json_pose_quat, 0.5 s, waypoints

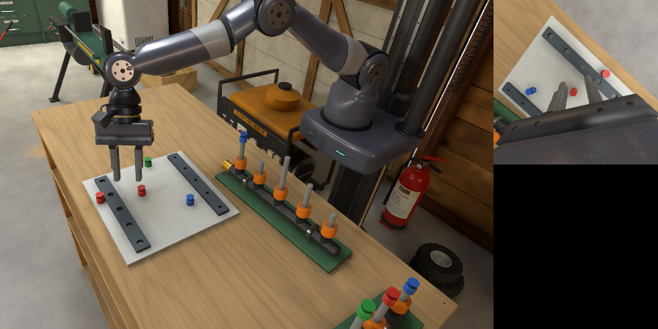R 737 -70 88, 18 29 -94, 85 -53 0, 35. Base. Camera 920 519 577, -53 -59 -60, -79 61 10
{"arm": {"position": [0.737, -0.070, 0.088], "rotation": [0.086, -0.862, -0.477, -0.151], "gripper": 0.035}, "base": [0.000, 0.000, 0.000]}

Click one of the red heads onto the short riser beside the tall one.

{"arm": {"position": [0.772, -0.090, 0.072], "rotation": [0.029, -0.972, -0.161, -0.170]}}
